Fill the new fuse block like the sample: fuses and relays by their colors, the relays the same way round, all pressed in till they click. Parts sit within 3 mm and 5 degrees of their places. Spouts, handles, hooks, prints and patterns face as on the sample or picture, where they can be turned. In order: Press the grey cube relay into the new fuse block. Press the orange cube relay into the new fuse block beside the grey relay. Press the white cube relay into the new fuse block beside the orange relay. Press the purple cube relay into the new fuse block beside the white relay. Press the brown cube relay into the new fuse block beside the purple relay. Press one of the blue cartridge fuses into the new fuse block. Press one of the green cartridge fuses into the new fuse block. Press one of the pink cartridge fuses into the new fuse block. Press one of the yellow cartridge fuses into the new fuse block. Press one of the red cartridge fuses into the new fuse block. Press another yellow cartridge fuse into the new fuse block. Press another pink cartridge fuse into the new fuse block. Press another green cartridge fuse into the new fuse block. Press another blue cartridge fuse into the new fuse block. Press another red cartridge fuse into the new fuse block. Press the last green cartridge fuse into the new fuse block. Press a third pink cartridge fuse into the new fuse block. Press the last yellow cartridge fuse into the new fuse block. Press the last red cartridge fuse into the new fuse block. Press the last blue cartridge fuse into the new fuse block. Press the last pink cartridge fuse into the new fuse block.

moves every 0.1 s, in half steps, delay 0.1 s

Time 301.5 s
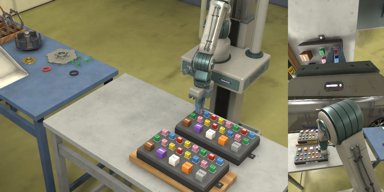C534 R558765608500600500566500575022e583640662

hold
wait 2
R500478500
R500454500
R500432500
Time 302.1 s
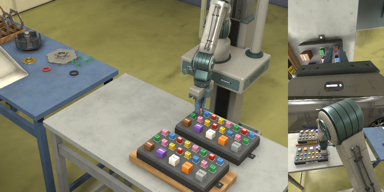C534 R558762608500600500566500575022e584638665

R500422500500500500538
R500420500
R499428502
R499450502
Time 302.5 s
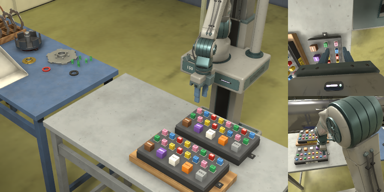C534 R558744608500600500566501575060e585633674

R500470500
R501486498
hold
hold
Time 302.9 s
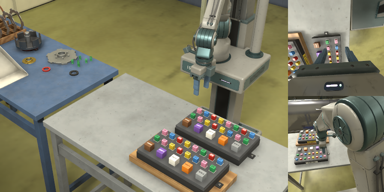C534 R558739608500600500566500575060e586632676

hold
hold
hold
hold
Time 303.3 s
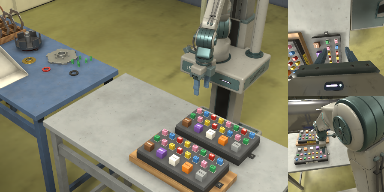C534 R558739608500600500566500575060e586632676

hold
hold
hold
hold
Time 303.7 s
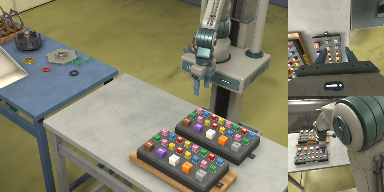C534 R558740608500600500566500575060e586632676

done
